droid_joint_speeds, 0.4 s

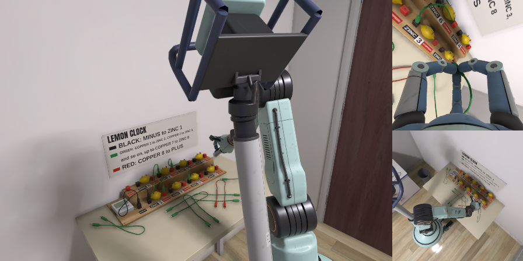R joints 33 2 127 105 25 -58, 471 -213 192, 77 -9 -63, 20 -90 38, 7, tips 0 -10 130, 11 4 132, -12 5 132. Torso joints 195. Base. Camera -300 563 697, 72 -60 -34, -65 -76 -4

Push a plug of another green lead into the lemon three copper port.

[-0.29, 0.28, -0.22, 0.41, -0.01, -1.82, 1.00, 0.000, 0.000, 0.000, -0.003, 0.001, -0.002, 0.000, 0.003, -0.002, 0.000, 0.000, 0.000, 0.000]
